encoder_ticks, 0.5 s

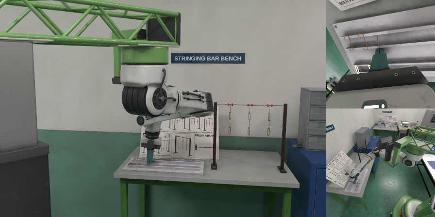R joints -7 82 -107 91 81 -66 -120, 735 431 844, -1 12 -99, 64 -76 -10, 1. Torso joints 428. Base. Camera -325 -743 1337, 69 71 -14, 71 -70 0
1974,2981,831,3079,2969,1294,684,1,428,0,0,2048

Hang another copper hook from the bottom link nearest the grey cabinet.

2000,2998,841,3123,2970,1280,698,0,428,0,0,2048
